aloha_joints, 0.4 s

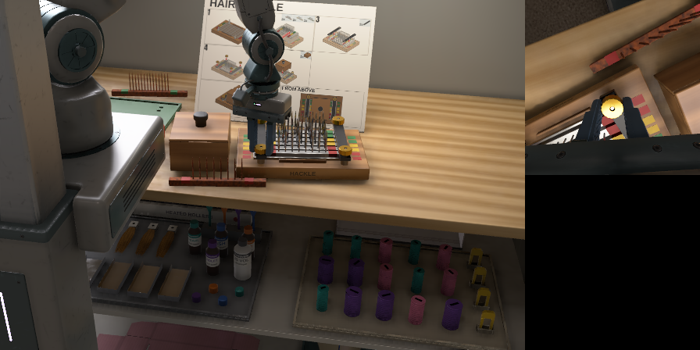R joints 34 45 -9 123 26 14 -52, 367 -274 66, 0 0 -100, 24 97 0, 26. Torso joints 585. Base. Camera -883 -466 716, 86 13 -49, 16 -99 2
[0.594, 0.778, -0.155, 2.139, 0.457, 0.248, -0.904, 0.23, 0.585, 0.000, 0.000, 0.000]

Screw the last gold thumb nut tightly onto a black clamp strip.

[0.440, 0.803, -0.330, 2.146, 0.828, 0.314, -0.275, 0.00, 0.585, 0.000, 0.000, 0.000]
